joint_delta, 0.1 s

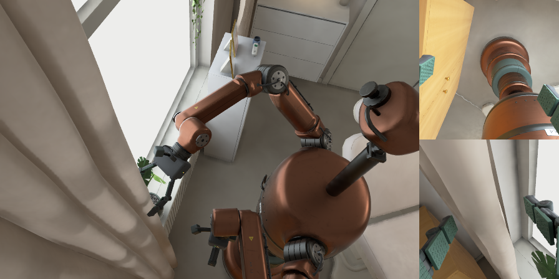R joints 135 36 -109 76 -22 24 -20, 592 259 1556, 42 76 -49, 88 -48 1, 98. L joints 128 95 -88 142 132 -90 71, 329 264 1343, 0 0 -100, 0 -100 0, 138. Torso joints 557. Camera 343 486 2389, 11 -51 -85, -96 -29 5

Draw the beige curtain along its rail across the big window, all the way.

R504596487582476503502491 L501499501502500500503500
